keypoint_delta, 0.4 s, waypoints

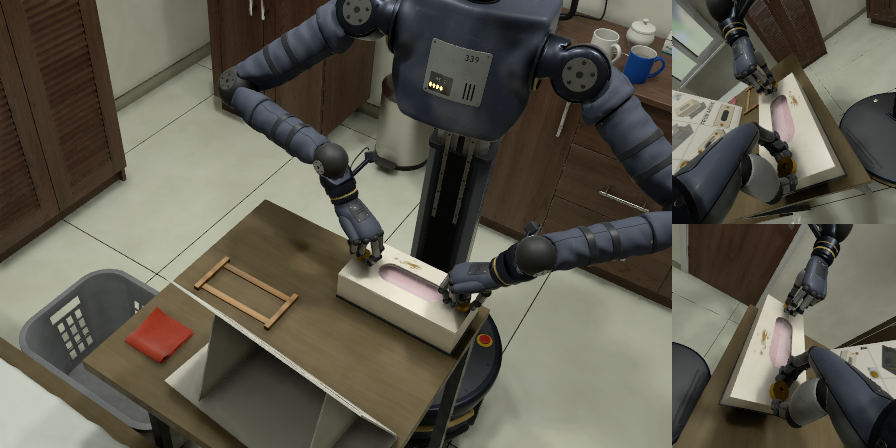R 119 1098 1074, 0 100 0, 67 0 -74, 22, tips 14 28 124, 24 65 126, 6 64 125, -10 42 56, -22 42 51. L 319 1100 947, 1 100 0, 92 -1 -38, 22, tips 16 -28 124, 23 -65 125, 6 -65 124, -10 -41 57, -22 -42 51. Base. Camera 1974, 4 69 73, 100 -5 0

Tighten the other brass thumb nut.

R501501500532499494467499504t503511498i499495498m500499500r499502500l500500500 L500500498465500492530499512t500483495i499510498m500508498r500498499l500500500 B500500500
